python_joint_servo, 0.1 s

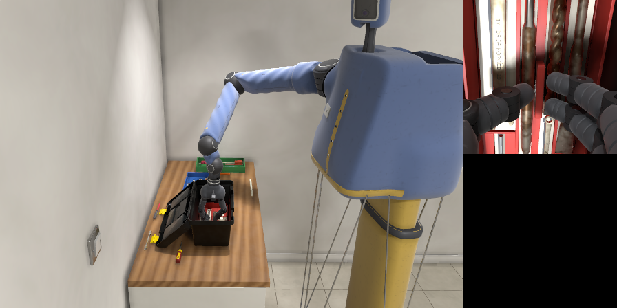R joints 72 56 -110 116 -58 -26 152, 560 -319 46, 7 3 -100, 99 -15 6, 12, tips 0 -18 176, 15 16 178, -15 16 178. Torso joints 909. Base. Camera 718 1294 1061, -14 -91 -39, -99 15 1
arm.servo_j([1.261, 0.984, -1.921, 2.023, -1.009, -0.454, 2.661])
arm.gripper.move(0.012)
arm.move_thumb(0.000, -0.018, 0.176)
arm.move_index(0.015, 0.016, 0.178)
arm.move_middle(-0.015, 0.016, 0.178)
torso.move(0.909)
base.move(0.000, 0.000, 0.000)

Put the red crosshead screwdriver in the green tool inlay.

arm.servo_j([1.262, 0.985, -1.920, 2.024, -1.010, -0.453, 2.662])
arm.gripper.move(0.013)
arm.move_thumb(0.000, -0.019, 0.176)
arm.move_index(0.015, 0.017, 0.178)
arm.move_middle(-0.015, 0.017, 0.178)
